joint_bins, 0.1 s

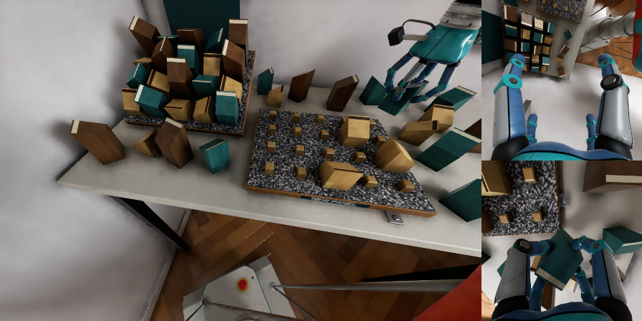R joints 49 99 -78 107 -88 56 -79, 338 -531 92, 1 0 -100, 16 -99 1, 37, tips 0 -25 122, 25 0 122, 0 26 122, -26 0 122. L joints 129 26 -84 53 -53 106 -95, 448 14 516, 0 0 -100, -89 -45 0, 126, tips 0 73 123, 73 0 123, 0 -73 123, -73 0 123. Torso joints 493. Base. Head -23 50. Camera 147 -30 282, 59 -25 -77, -39 -92 0

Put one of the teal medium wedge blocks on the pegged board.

131 121 130 136 119 134 113 46 128 128 128 128 128 128 128 128 128 128 128 128 128 128 128 129 128 128 128 255 128 128 128 128 128 128 128 128 128 128 128 128 128 128 128 128 128 128
